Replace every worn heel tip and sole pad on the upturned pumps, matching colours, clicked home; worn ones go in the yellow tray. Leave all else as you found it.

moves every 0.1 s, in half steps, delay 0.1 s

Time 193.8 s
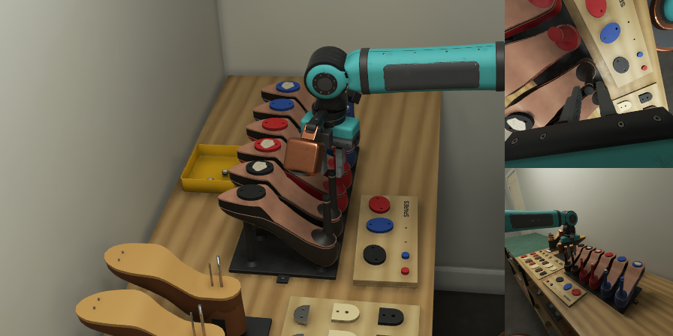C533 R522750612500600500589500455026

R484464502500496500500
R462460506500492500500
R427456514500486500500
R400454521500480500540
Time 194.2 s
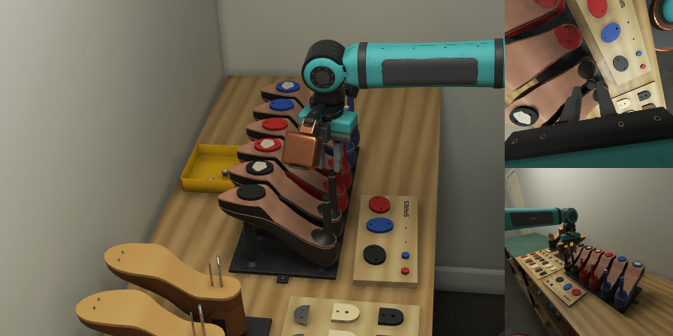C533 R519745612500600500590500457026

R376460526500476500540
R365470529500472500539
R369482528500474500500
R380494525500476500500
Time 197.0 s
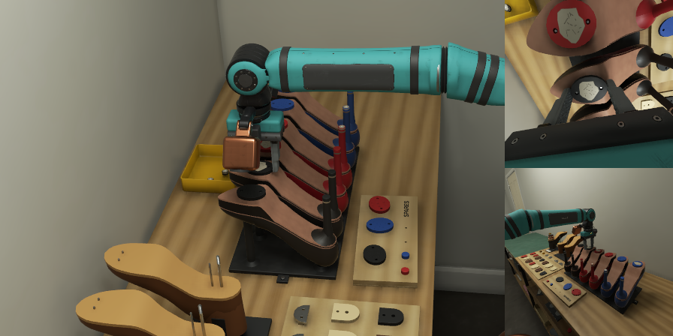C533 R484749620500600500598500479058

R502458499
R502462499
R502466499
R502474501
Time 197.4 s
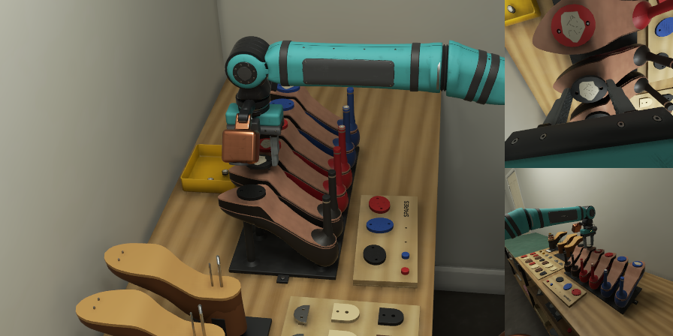C533 R484745620500600500598500479058

hold
hold
hold
hold
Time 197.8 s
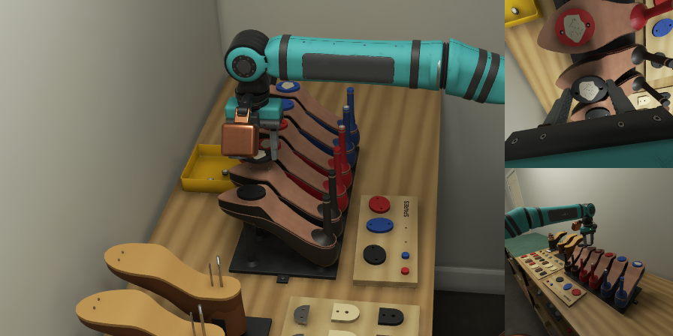C533 R484742620500600500598500479058

R491492527
R481488559
R466484603
R456482633
R449482653
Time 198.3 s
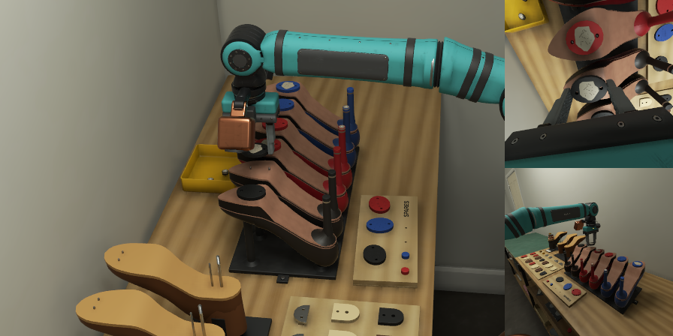C533 R482741626500600500598500479058

R445486662
R444494667
R444502667
R446516664
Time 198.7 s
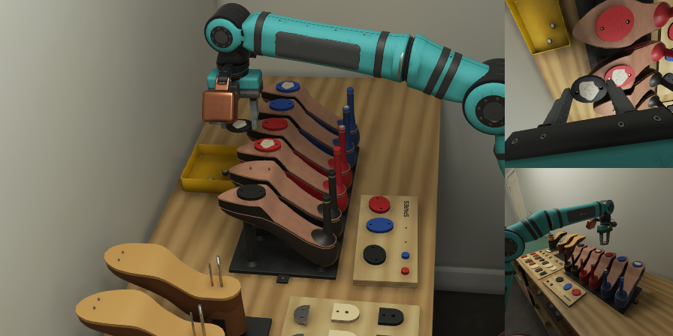C533 R472739653500600499598500479058

R447534660
R453564646
R457594630
R464620610
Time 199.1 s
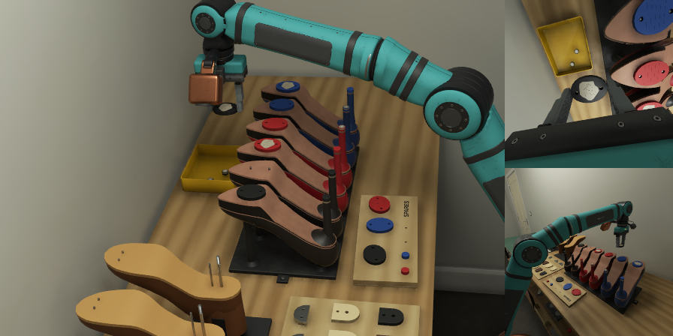C533 R465743675500600499598500479058

R469638591
R476650577
R479656566
R483654552
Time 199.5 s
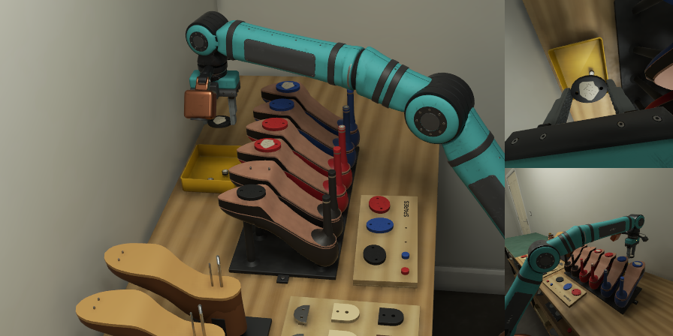C533 R460763691500600500598500479058

R487646543
R492624529
R495596518
R498558509
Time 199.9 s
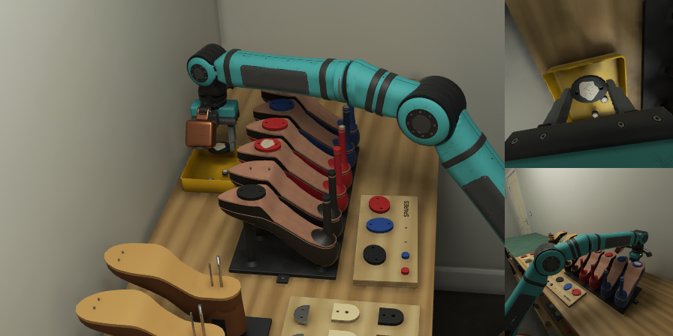C533 R457786699500600500598500479058

R499530502
hold
hold
hold
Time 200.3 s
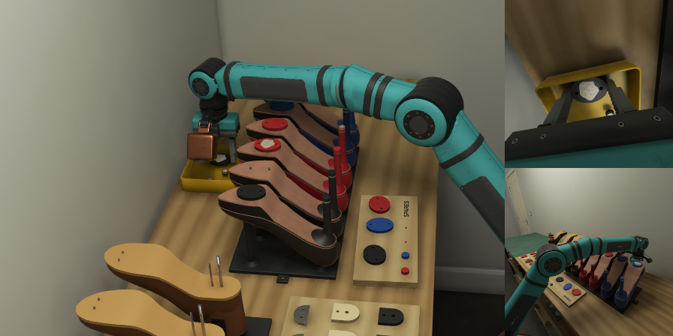C533 R457794700500600500598500479058

R501496498
hold
hold
hold
R501494498
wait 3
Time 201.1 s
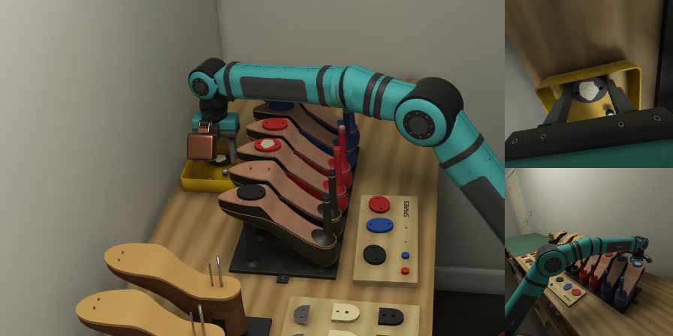C533 R457794700500600500598500479058

hold
R501498498500500500510
R501498498500500500509
hold
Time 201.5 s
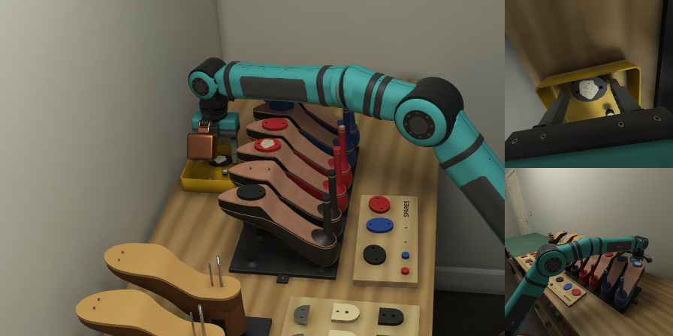C533 R457794700500600500598500479067

R501496498
R501480498
R501448498
R506408490
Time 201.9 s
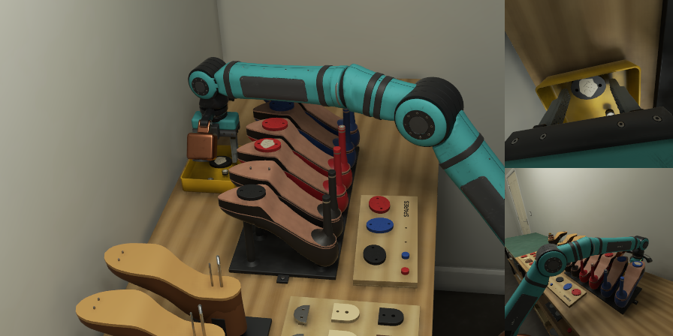C533 R457792700500600500598500479067

R515372479
R524346468500498500500
R531332462
R532328460500498500494
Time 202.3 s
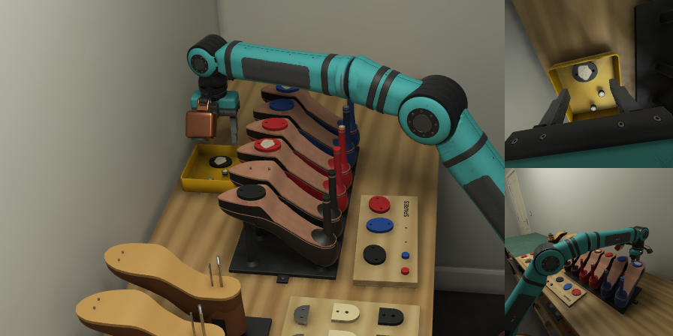C533 R459775698500600500598500479067

R532332460
R534350457
R539372454500498500500
R550402441
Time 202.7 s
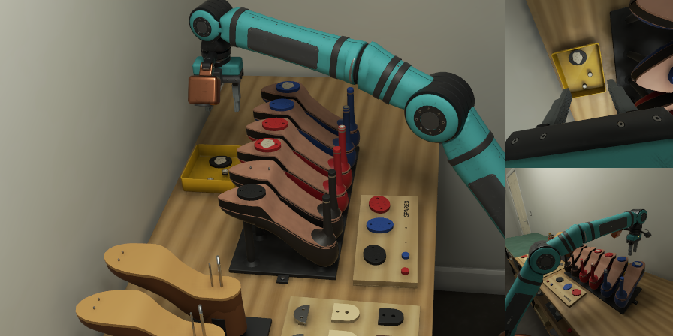C533 R463750692500600500598500480061

R564428422502496499500
R580454399502496499500
R595472378500494500500
R606486367500494500500
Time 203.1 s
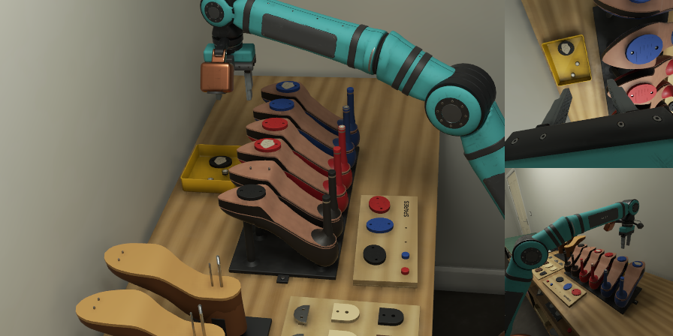C533 R475739677500600500598500482061

R613494361500494500500
R614498358500494500500
R614498358
R614498358498494501500
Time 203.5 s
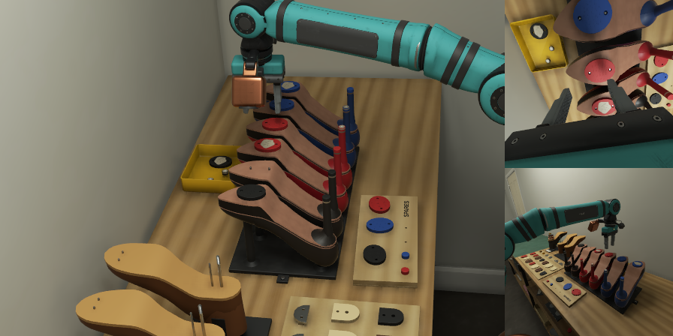C533 R489739659500600501599500485061

R614498358498494501500
R616498358498494499500
R616498358499494498500
R617498360499494498500
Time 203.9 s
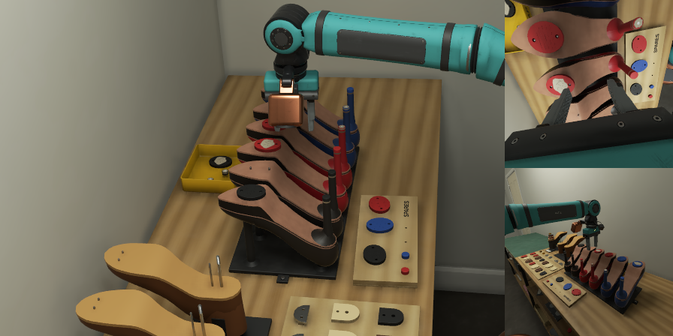C533 R509739634500600501599500489061

R615498360500494500500
R614504363498494501500
R609518368
R599532379498496501500
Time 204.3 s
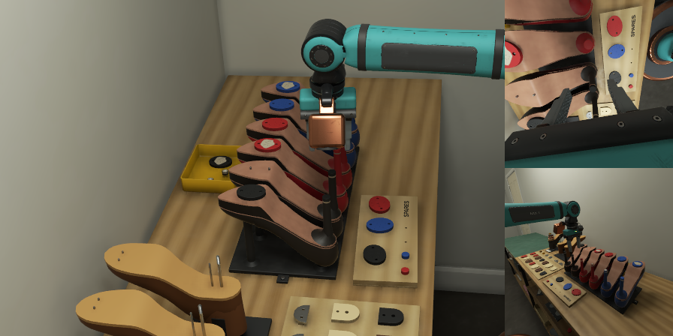C533 R524739616500600501600500491061

R587544395498496501500
R573562411
R559586428498496499500
R543612447
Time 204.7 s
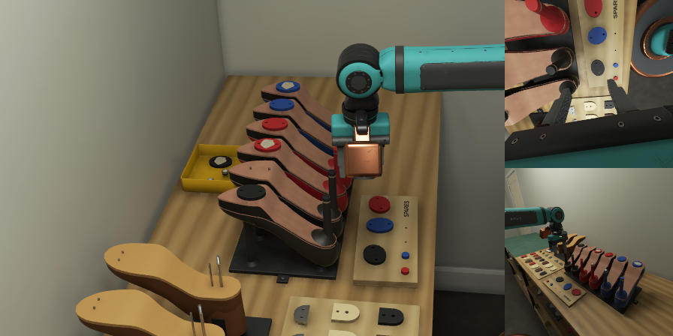C533 R538748598500600501600500493061

R530634467
R517646481
R510650491
R505638496
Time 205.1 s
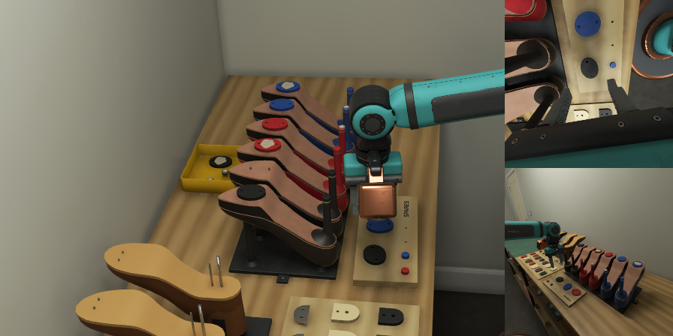C533 R541767594500600500600500494061

R504616499
R502582499
R502546499
R502520499501500502500
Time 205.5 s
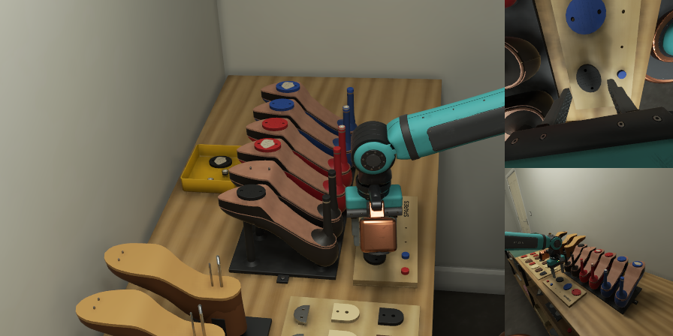C533 R541785593501600500600499494061

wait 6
R502498501
hold
hold
R503514503
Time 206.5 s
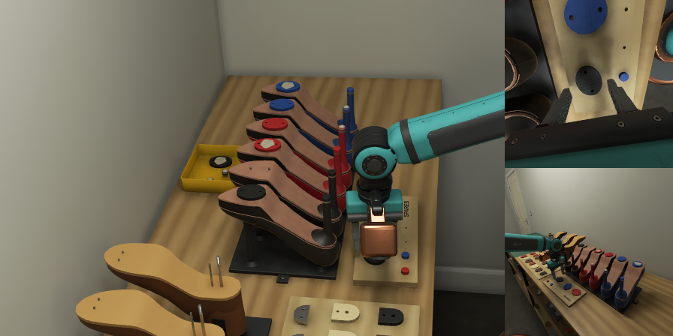C533 R541786594500600500600500494061

R504528505
R504536505
R503534503
R502524501
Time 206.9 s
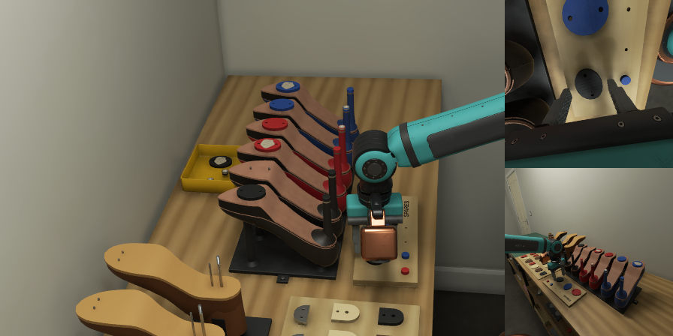C533 R541790594500600500600500494061

hold
R500506500
hold
R502500499500500500460
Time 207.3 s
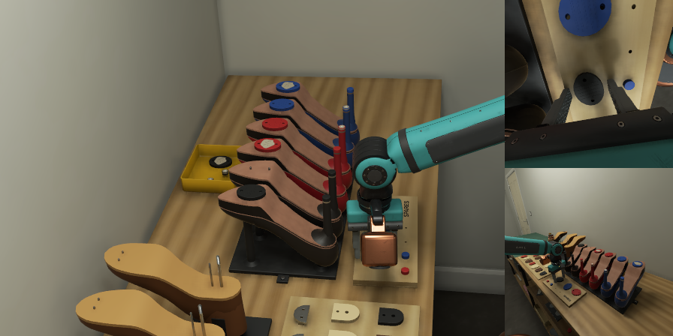C533 R541793594500600500600500494061

R502498499500500500460
R502498499500500500460
R502498499500500500490
R502496499500500500490
R502488501500500500490
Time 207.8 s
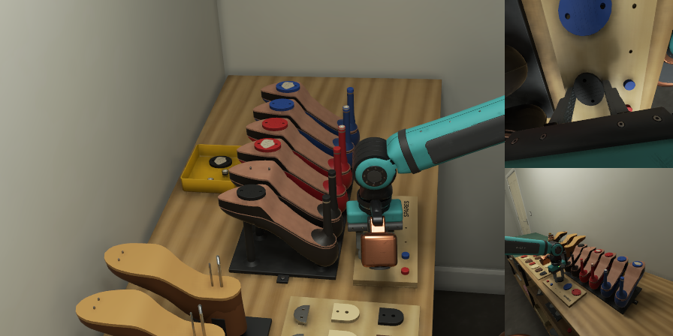C533 R541793594500600500600500494046

R502478501
R502468501
R502464499
R502472499
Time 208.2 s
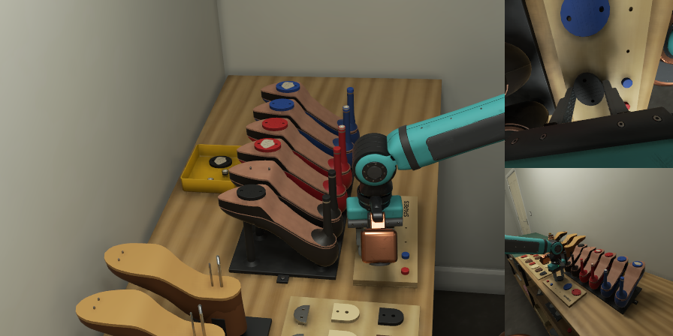C533 R541790594500600500600500494046

R502482499
hold
hold
hold
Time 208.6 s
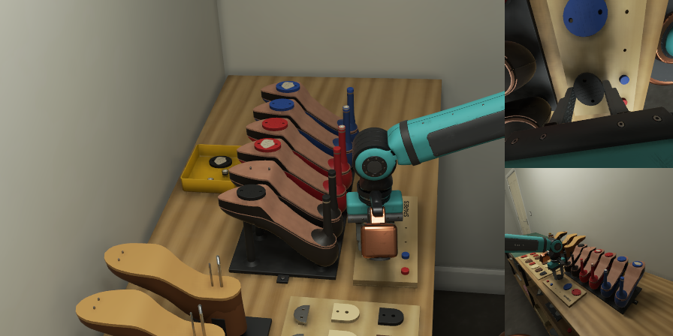C533 R541788594500600500600500494046

hold
R496468501500504500500
R493434504500508500500
R485388506500514500500
R484358509500518500500
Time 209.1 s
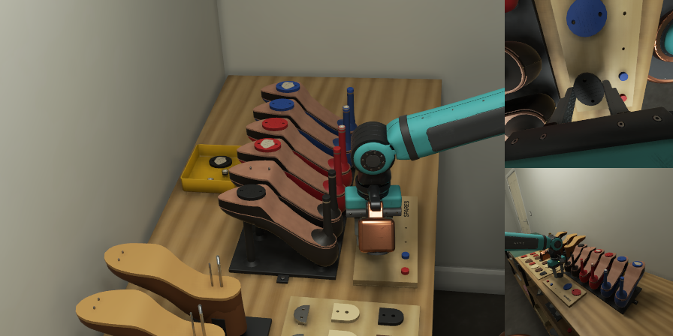C533 R541782595500600500600500492046

R480338510500522500500
R478332510500522500500
R480344510500522500500
R480362510500522500500
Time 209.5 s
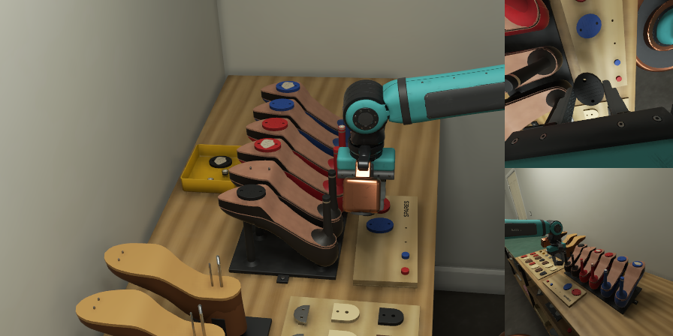C533 R537759596500600500598500481046

R472394512500528500500
R459422517500540500500
R441448527500554500500
R426464533502568499500
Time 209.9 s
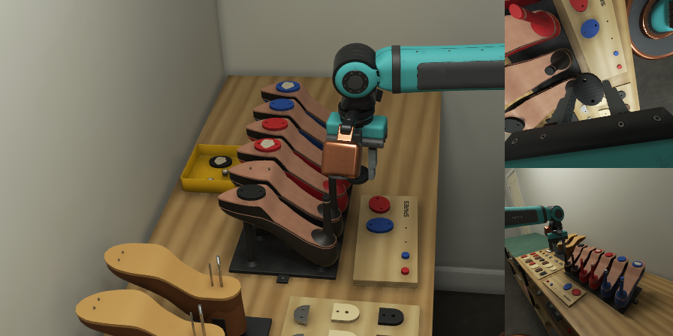C533 R531742599500600500592500462046

R419476537502576499500
R415484538502580499500
R413490539501582502500
R413494539501582502500
